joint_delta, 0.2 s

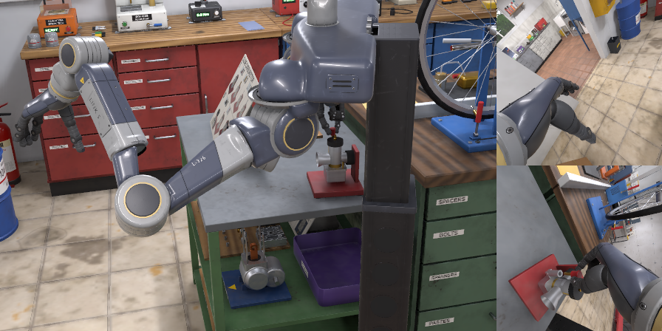R joints 27 30 58 107 -70 -103 21, 46 -515 170, -22 33 -92, -80 -60 -3, 4, tips 16 32 125, 16 58 126, 6 44 68, -10 41 61, -21 40 55. L joints 39 77 -43 93 58 -98 24, 556 199 409, 5 -8 -100, -98 19 -7, 96, tips 15 12 123, 21 -106 124, 4 -106 125, -13 -107 122, -28 -104 102. Torso joints 648. Base. Camera -88 1302 900, 20 -89 -42, -98 -20 -4

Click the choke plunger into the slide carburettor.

R494493514492514503510496t501506499i501494498m500500500r500500501l500500500 L500501500500501499500500 B500500500
